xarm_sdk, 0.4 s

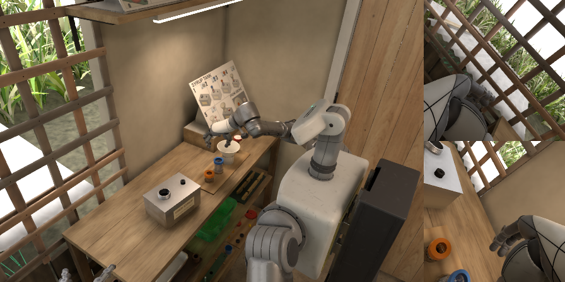R 552 -201 969, 20 -22 -96, 84 54 5, 59, tips 13 13 134, 26 89 135, 6 89 135, -11 44 71. L 448 517 986, 66 -72 -21, -70 -69 16, 104, tips 9 10 133, 25 -112 135, 7 -113 135, -11 -113 131. Base. Camera -96 691 1728, 51 -66 -56, -79 -61 1
right.set_servo_cartesian([551.7, -200.6, 968.6, 177.0, 17.0, 121.9])
right.set_gripper_position(486)
right.move_thumb(12.5, 13.4, 133.8)
right.move_index(25.6, 88.7, 135.3)
right.move_middle(6.4, 89.1, 135.0)
right.move_ring(-10.6, 43.7, 71.3)
left.set_servo_cartesian([448.2, 516.7, 986.5, 142.4, -74.5, -8.6])
left.set_gripper_position(850)
left.move_thumb(8.8, 9.9, 133.1)
left.move_index(24.9, -112.5, 134.8)
left.move_middle(6.5, -112.5, 135.3)
left.move_ring(-11.4, -113.2, 131.3)
base.move(0.0, 0.0, 0.0)

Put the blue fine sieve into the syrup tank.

right.set_servo_cartesian([550.7, -209.2, 909.1, 177.2, 17.4, 123.0])
right.set_gripper_position(488)
right.move_thumb(12.2, 13.6, 133.8)
right.move_index(25.6, 88.9, 135.3)
right.move_middle(6.4, 88.5, 135.2)
right.move_ring(-10.6, 43.3, 71.3)
left.set_servo_cartesian([447.6, 516.1, 986.5, 142.6, -74.5, -8.9])
base.move(0.1, 0.1, 0.0)
